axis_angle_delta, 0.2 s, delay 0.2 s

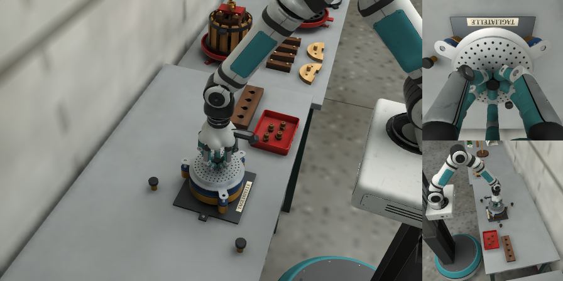R 528 91 127, 0 0 -100, 77 64 0, 15, tips 0 -15 145, 15 -5 145, 10 13 145, -9 13 146, -14 -4 145. Base. Camera 230 870 1010, 27 -67 -69, -92 -39 2

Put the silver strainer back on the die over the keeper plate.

position: 0.1 0.0 -0.9; rotation: -0.10 0.05 -0.99 0.3; gripper: 0.0; thumb: 0.0 2.1 -1.4; index: -3.0 0.9 -2.3; middle: -1.9 -2.5 -2.3; ring: 2.0 -2.5 -2.4; little: 2.9 1.0 -2.3
